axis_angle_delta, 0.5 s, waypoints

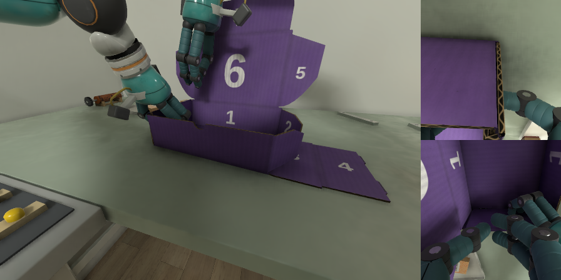R 535 133 929, 9 21 -97, -97 22 -4, 0, tips 0 -9 146, 12 8 147, -12 9 147. L 504 190 819, 46 -11 -88, 22 98 0, 6, tips 0 12 127, 12 -11 129, -12 -11 128. Base. Head 13 25. Camera 187 21 953, 88 20 -42, 23 -97 0

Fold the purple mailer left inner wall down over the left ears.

right position: 1.4 4.6 -3.0; rotation: -0.99 0.09 -0.07 4.6; gripper: 0.0; thumb: 0.0 -0.1 0.0; index: 0.0 0.0 0.0; middle: 0.0 0.0 0.0
left position: 0.1 0.1 -0.5; rotation: 0.40 0.60 0.69 0.2; gripper: 0.3; thumb: 0.0 -0.2 0.0; index: 0.0 0.1 0.0; middle: 0.0 0.1 0.0
base: 0.0 0.0 0.0
